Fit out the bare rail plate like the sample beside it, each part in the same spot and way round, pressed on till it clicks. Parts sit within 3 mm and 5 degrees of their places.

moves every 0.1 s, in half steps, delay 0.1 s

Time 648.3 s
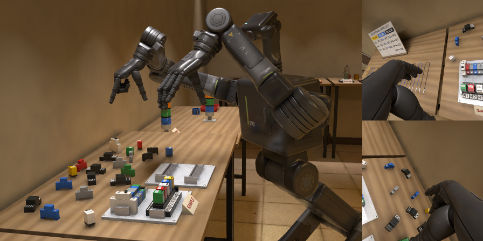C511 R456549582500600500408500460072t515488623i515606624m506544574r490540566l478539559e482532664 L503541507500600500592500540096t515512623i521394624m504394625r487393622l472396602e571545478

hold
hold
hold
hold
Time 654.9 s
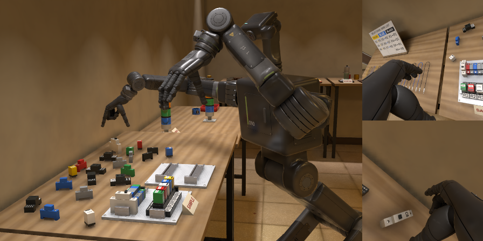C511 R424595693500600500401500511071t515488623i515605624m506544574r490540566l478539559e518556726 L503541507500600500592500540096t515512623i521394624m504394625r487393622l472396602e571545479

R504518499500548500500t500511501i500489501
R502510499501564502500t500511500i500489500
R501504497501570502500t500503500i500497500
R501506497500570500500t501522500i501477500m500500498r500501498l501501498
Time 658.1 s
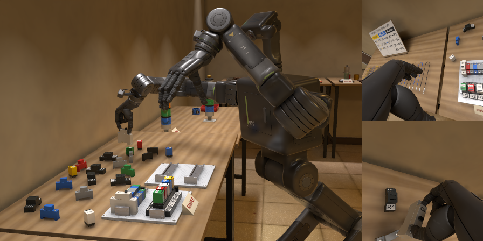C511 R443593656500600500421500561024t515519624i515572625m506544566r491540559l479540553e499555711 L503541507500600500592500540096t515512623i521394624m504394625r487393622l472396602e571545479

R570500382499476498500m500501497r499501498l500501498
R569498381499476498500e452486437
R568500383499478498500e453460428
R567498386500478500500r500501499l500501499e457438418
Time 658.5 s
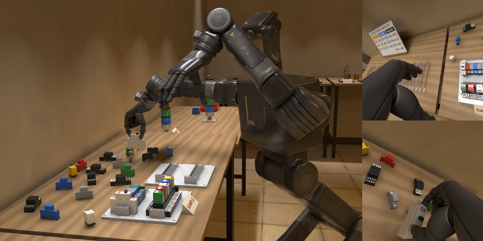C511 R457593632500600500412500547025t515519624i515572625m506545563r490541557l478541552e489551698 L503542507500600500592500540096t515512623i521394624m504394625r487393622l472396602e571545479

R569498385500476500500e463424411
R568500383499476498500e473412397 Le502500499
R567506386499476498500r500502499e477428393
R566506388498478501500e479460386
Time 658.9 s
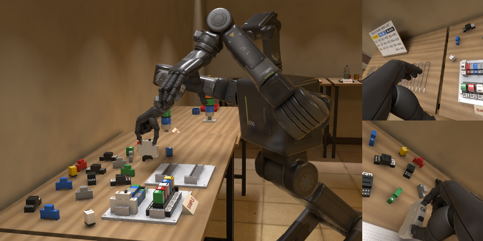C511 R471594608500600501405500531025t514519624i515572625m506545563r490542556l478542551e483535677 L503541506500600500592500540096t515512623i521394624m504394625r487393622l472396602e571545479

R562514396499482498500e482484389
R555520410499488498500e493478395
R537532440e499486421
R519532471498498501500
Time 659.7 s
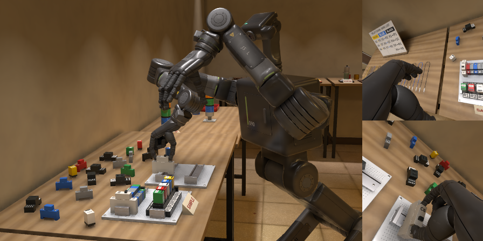C511 R483602588500600500402500522025t514519624i515572625m506545563r490543556l478542551e481533653 L503541507500600500592500540096t515512623i521394624m504394625r487393622l472396602e571545479

hold
R501498502
R500500504
hold
hold
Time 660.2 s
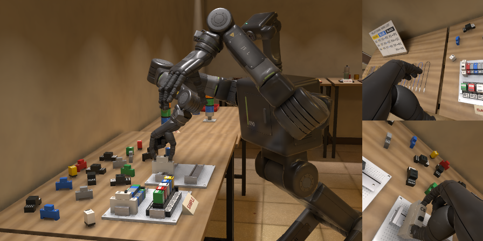C511 R483602588500600500402500522025t514519624i515572625m506545563r490543556l478542551e481533653 L503541506500600500592500540096t515512623i521394624m504394625r487393622l472396602e571545479

hold
R499506496497500499500
R496516491497502499500
R497520488497502499500
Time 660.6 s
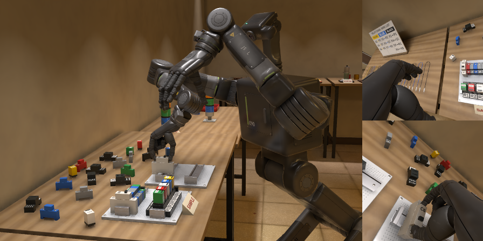C511 R482604587501600499403501522025t514519624i515572625m506545563r490543556l478542551e480534653 L503541506500600500592500540096t515512623i521394624m504394625r487393622l472396602e571545479

R499518492
R501520497
R503524501
R501524502
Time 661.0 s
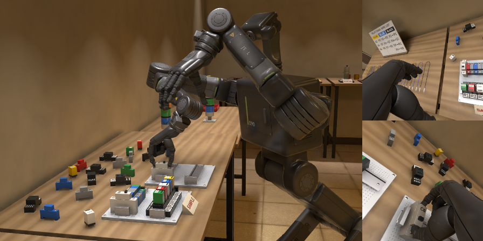C511 R482608585501600498403501523025t514518624i515572625m506545563r490543556l478542551e480537651 L503541506500600500592500540096t515512623i521394624m504394625r487393622l472396602e571545479

R501526504
R501524504
R501522504
R501506504
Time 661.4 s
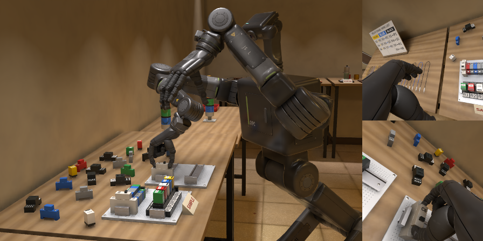C511 R482609585499600498403500523025t514518624i515571625m506545563r490543556l478542551e480538651 L503541506500600500592500540096t515512623i521394624m504394625r487393622l472396602e571545479

R501490504
R501486502
hold
hold
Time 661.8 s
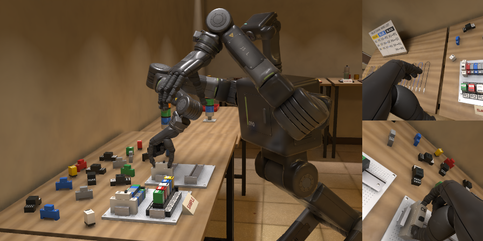C511 R482607585501600499403501523025t514518624i515572625m506545563r490543556l478542551e480537651 L502542506500600500592500540096t515512623i521394624m504394625r487393622l472396602e571545479

hold
hold
hold
R501490502e504488499
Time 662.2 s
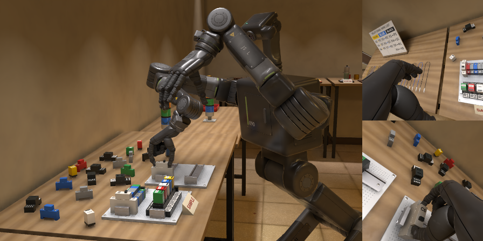C511 R482607585501600499403501523025t514518624i515572625m506545563r490543556l478542551e480537651 L503541506500600500592500540096t515512623i521394624m504394625r487393622l472396602e571545479

R502480506
R504474516
R506474526
R506482521
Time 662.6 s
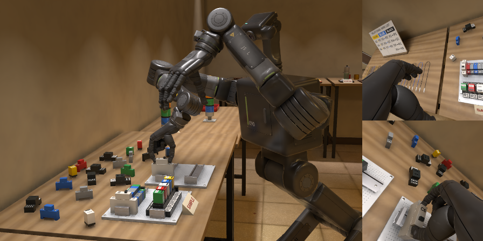C511 R483603588501600499403501523025t514518624i515572625m506545563r490543556l478542551e481534654 L503541506500600500592500540096t515512623i521394624m504394625r487393622l472396602e571545479

hold
hold
hold
R499508492499502503500
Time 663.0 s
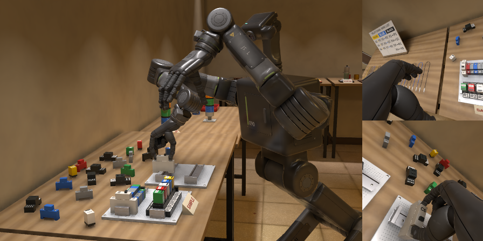C511 R483602589501600499403501523025t514518624i515572625m506545563r490543556l478542551e481533655 L503541506500600500592500540096t515512623i521394624m504394625r487393622l472396602e571545479

R500516483497502503500
R500518483
R498516490
R499510496
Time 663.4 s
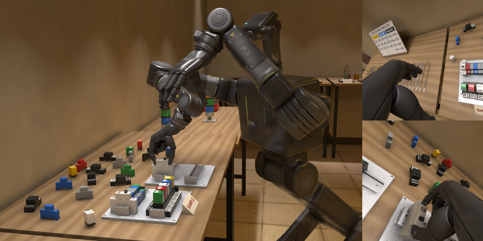C511 R482606585499600498403500524025t514518624i515572625m506545563r490543556l478542551e480536651 L503542506500600500592500540096t515512623i521394624m504394625r487393622l472396602e571545479

R503508501
hold
hold
hold
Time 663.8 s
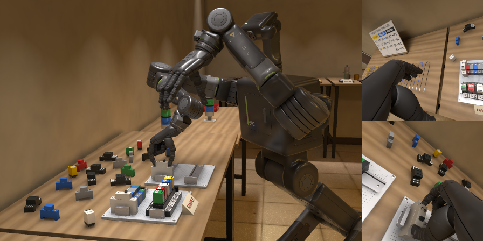C511 R482607585499600497403500524025t514518624i515572625m506545563r490543556l478542551e480536651 L503541506500600500592500540096t515512623i521394624m504394625r487393622l472396602e571545479

R501494502496502500500
R502486506
R505478517496500500500
R508474525
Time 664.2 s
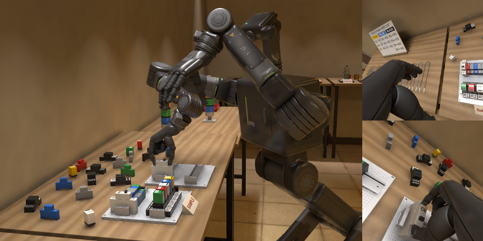C511 R482605586499600495403501524025t514518624i515572625m506545563r490543556l478542551e480536653 L503542506500600500592500540096t515512623i521394624m504394625r487393622l472396602e571545479

R506482521
hold
hold
hold
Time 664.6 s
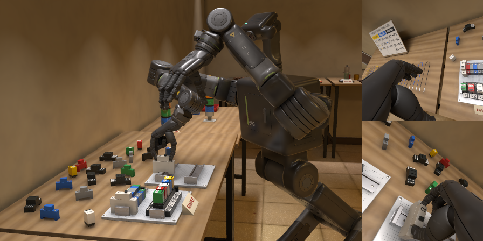C511 R483603589500600495403501524025t514518624i515572625m506545563r490543556l478542551e480535656 L503541506500600500592500540096t515512623i521394624m504394625r487393622l472396602e571545479

R497506493t502515498i502485497
R496514484503500501500
R496518484
R498518490e500506478
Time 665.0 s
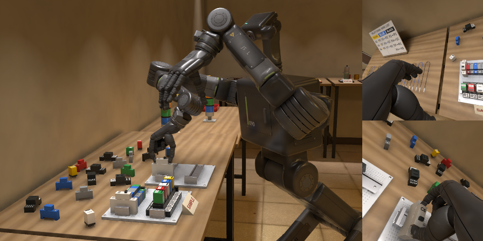C511 R482605586499600496403500524025t515518624i515572625m506545563r490543556l478542551e480536653 L503541506500600500592500540096t515512623i521394624m504394625r487393622l472396602e571545479

R501522497
R501526502
R502532506
R500534506
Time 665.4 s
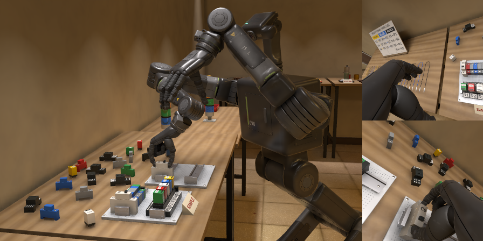C511 R482608585498600495403499524025t515518624i515571625m506545563r490543556l478542551e480537651 L503541506500600500592500540096t515512623i521394624m504394625r487393622l472396602e571545479

R500534506
R502526506
R501508504
R501492504
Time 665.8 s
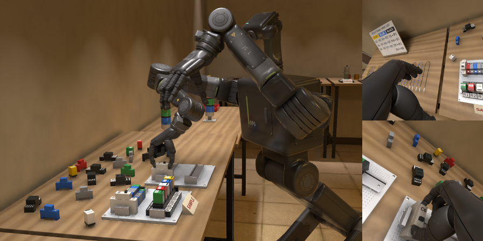C511 R482609585499600495403500524025t515518624i515571625m506545563r490543556l478542551e480538652 L503542506500600500592500540096t515512623i521394624m504394625r487393622l472396602e571545479

R501488504
hold
hold
hold
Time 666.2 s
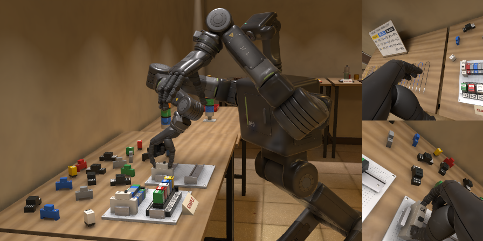C511 R482608586499600496403500524025t515518624i515571625m506545563r490543556l478542551e480537652 L503541506500600500592500540096t515512623i521394624m504394625r487393622l472396602e571545479

R501494502t501512498i501489498
R501496502t500504499i500496499
R501498502t500499500i500501500
Rt500499500
R501496502t500498500i500501500
R501490502t500498500i500502500
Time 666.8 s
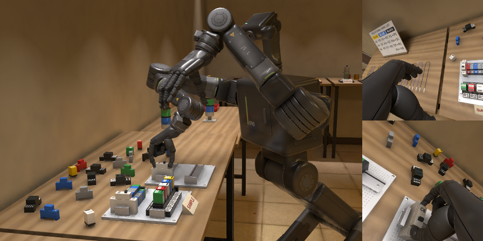C511 R482608585499600496403500524029t515515624i515573626m506545563r490543556l478542551e480537652 L503541506500600500592500540096t515512623i521394624m504394625r487393622l472396602e571545479

R501472502t500495500i500507500m500500502r500499501l500499501e505482502
R500452504t500497500m500499506r500499502e506470510
R487430510500498500500t500499500r500498506l501498505e512458530
R469420519500492500500t501501500m500500506r500499504l501499504
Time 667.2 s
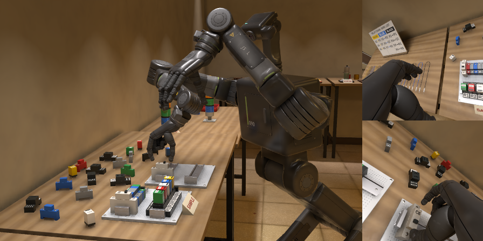C511 R481599586499600496403500524035t514512624i515580626m506544568r490542559l478540553e481532655 L503541506500600500592500540096t515512623i521394624m504394625r487393622l472396602e571545479

R437436536504474500500m500500506r500499507l501498504
R406462552508456499500r500499505l501498503
R388484561508444499500r500499503
R385494562509440501500r500500502l500500502
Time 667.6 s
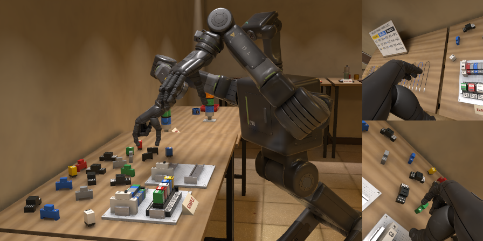C511 R464589595501600500400501497034t515513624i515580626m506544574r490540565l479538558e484531675 L503541506500600500592500540096t515512623i521394624m504394625r487393622l472396602e571545479

R385498562510438503500e523530592
R388500559510438505500e521528571
R390500558509438505500l500501501e518530557
R390504558509438505500e511532539
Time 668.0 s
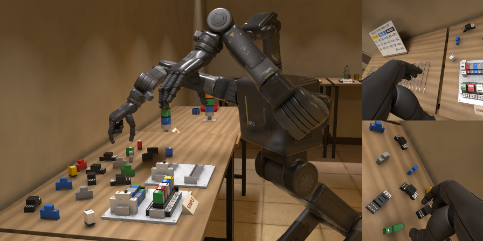C511 R440590607497600507411501454034t515513624i515580626m506544574r490541566l479538559e488538691 L503541507500600500592500540096t515512623i521394624m504394625r487393622l472396602e571545479

R390508558507440508500e504528522
R391514557506440509500
R399522555506442509500
R405532552506444509500
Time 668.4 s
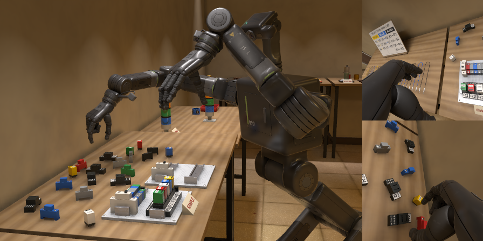C511 R416592619489599509438500422034t515513624i515580626m506544574r490541566l479539560e487544693 L503541507500600500592500540096t515512623i521394624m504394625r487393622l472396602e571545479

R416546544506452509500
R429560538503462507500
R454562526502476506500
R480554514501488504500
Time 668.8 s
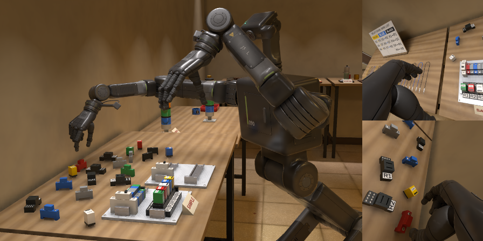C511 R401604627484598507461500408034t515513624i515580626m506544574r490540566l479539560e483554685 L502541507500600500592500540096t515512623i521394624m504394625r487393622l472396602e571545479

R495532504
hold
hold
hold
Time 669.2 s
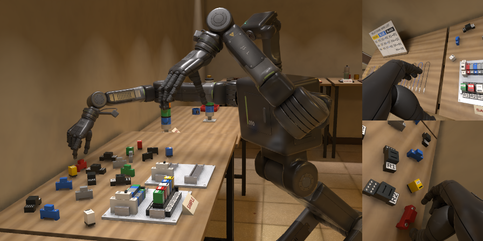C511 R400609627483598507463500407034t515513624i515580626m506544574r490540566l479539560e483556684 L503541507500600500592500540096t515512623i521394624m504394625r487393622l472396602e571545479

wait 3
R504496499
hold
hold
R502510499500498500500t500501500i500499500
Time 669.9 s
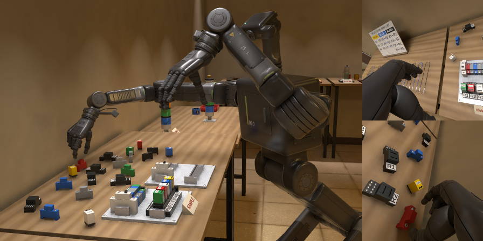C511 R400609627482598507462500407034t515513624i515580626m506544574r490540566l479539560e483556685 L503541507500600500592500540096t515512623i521394624m504394625r487393622l472396602e571545479

R502522499500496500500t500505500i500495500
R504528499500496500500
R503524501t500505500i500495500e499508496
R503514501t500504500i500495500e499502498
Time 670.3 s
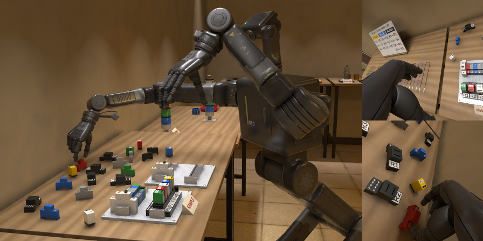C511 R400613627482598507465500406028t515517624i515576626m506544574r490540566l479539560e483559684 L503541507500600500592500540096t515512623i521394624m504394625r487393622l472396602e571545479

Rt500504500i500495500
Rt500504500i500495500
R503498501t500504500i500494500
Rt500504500i500494500
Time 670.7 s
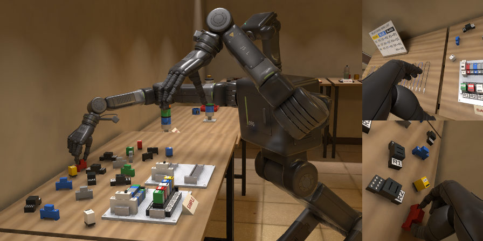C511 R400615627482598507465500406020t516522625i515570626m506544574r490540566l479539560e483559684 L503541507500600500592500540096t515512623i521394624m504394625r487393622l472396602e571545479

Rt500505500i500494500
Rt499505500i500494500
Rt499505500i500494500
Rt500501499i500498499
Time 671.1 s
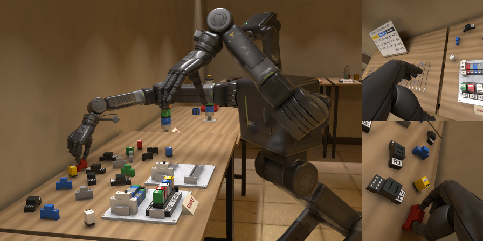C511 R400615627482598507465500407012t515526625i515563626m506544574r490540566l479539560e483559684 L503541507500600500592500540096t515512623i521394624m504394625r487393622l472396602e571545479

Rt501506498i501493497r500500499l500500499
R502494499t502512497i502488496m500500497r500500497l501500497
R504478499t501516496i502486496
R509458496500498500500m500500497r500500497l501501497
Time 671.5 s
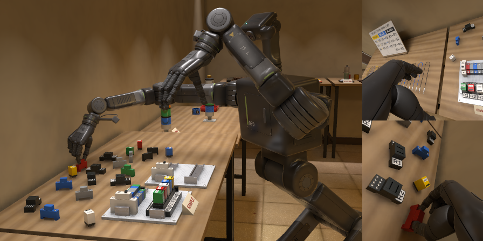C511 R400614627482598507465500406010t515527624i515561625m507544572r490540564l479539558e483558684 L503541507500600500592500540096t515512623i521394624m504394625r487393622l472396602e571545479

R530440488500488500500m500500497r500500497
R556434478500476500500m500500497l500500498
R582442468500458500500m500500497r500500497l500500498
R599456463500442500500e512486525
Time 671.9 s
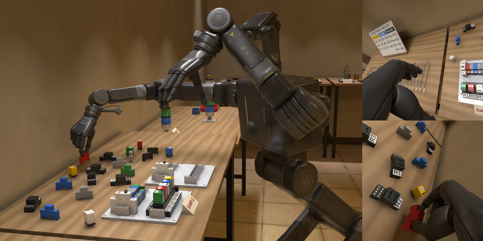C511 R408603624481598505476500403010t515528624i515561625m507544569r490540561l479540555e485554689 L503541507500600500592500540096t515512623i521394624m504394625r487393622l472396602e571545479

R606472458500432500500t502514496m500500497r500500497l500501498e508494516
R608480458499430498500e506500509
R610490457499430498500m500500497r499501498l500501498e501504502
R610494457499430498500
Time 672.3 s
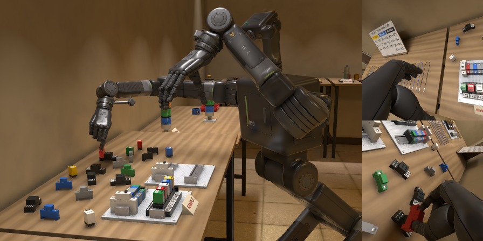C511 R430598616481598496523500403010t516528624i515561626m507544565r491540558l479541552e486553693 L503541507500600500592500540096t515512623i521394624m504394625r487393622l472396602e571545478

R610496457499432498500m500501498r500501499l500501499
R611498454499430498500
R611500454499430498500r500501499
R609502455499430498500e484502465
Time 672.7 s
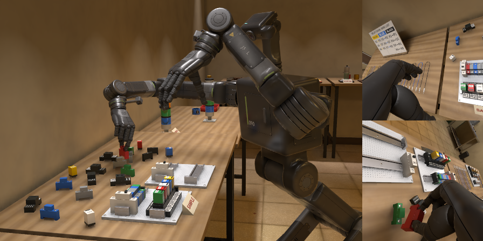C511 R452597606485598487567500425010t516528624i515562626m507545563r490542557l478542551e485555689 L503541507500600500592500540096t515512623i521394624m504394625r487393622l472396602e571545479

R607506456502430499500e481498456
R608508458502434499500e481502452
R601516461499446498500e483510455
R588522466499460498500e487510462
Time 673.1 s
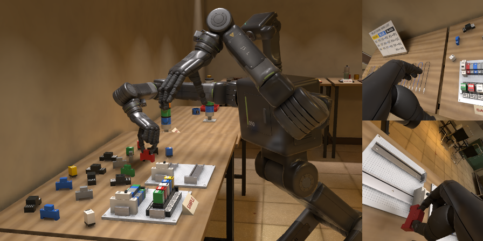C511 R475599597493598483594501465010t516528624i515562626m507545563r490542556l478542551e481555681 L503541506500600500592500540096t515512623i521394624m504394625r487393622l472396602e571545479

R558534477499478498500
R528532489
R510524498
R503508501500500500500
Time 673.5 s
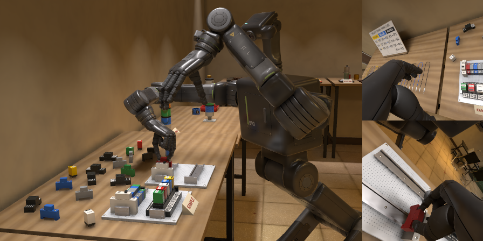C511 R485606593496598481598500478010t516528624i515562626m507545563r490542556l478542551e480558678 L503541506500600500592500540096t515512623i521394624m504394625r487393622l472396602e571545479

hold
hold
R498508490497498499500
R495518483
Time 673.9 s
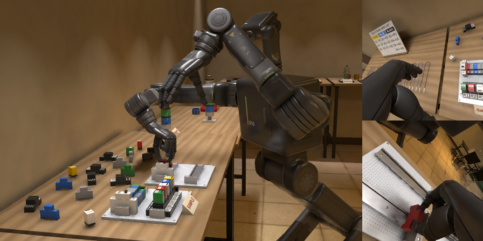C511 R485607593496598481598500479010t516528624i515562626m507545563r490542556l478542551e480559677 L503541506500600500592500540096t515512623i521394624m504394625r487393622l472396602e571545479

R496522484
R498520490
R501522497
R503524501
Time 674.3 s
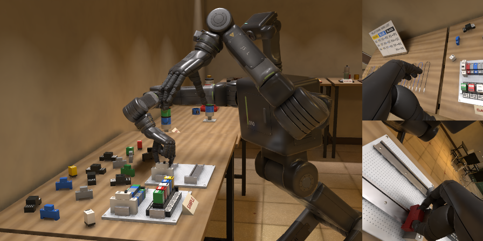C511 R484611590497598480598499479010t516528624i515562626m507545563r490542556l478542551e480562674 L503542506500600500592500540096t515512623i521394624m504394625r487393622l472396602e571545479

R502524506
R502530506
R502530506
R502528506
